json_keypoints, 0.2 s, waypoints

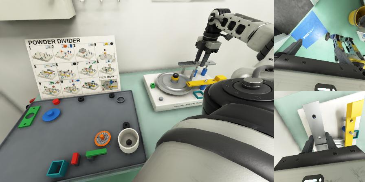R 216 -705 142, 0 1 -100, -80 60 0, 40. L 215 440 198, 0 0 -100, 0 -100 0, 110. Base. Head -47 42. Camera 97 -62 423, 51 -55 -67, -73 -68 0
{"right": {"points": [216.6, -706.0, 262.0, 240.3, -723.3, 141.9, 192.6, -687.3, 142.2]}, "left": {"points": [215.2, 439.6, 317.6, 215.2, 374.8, 197.4, 215.2, 504.8, 197.7]}, "base": [0.0, 0.0, 0.000], "head": [-0.823, 0.732]}

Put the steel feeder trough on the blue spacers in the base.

{"right": {"points": [216.9, -705.4, 255.8, 235.2, -718.6, 135.8, 198.4, -690.8, 135.9]}, "left": {"points": [214.9, 439.7, 317.5, 215.0, 374.9, 197.4, 215.0, 504.9, 197.6]}}
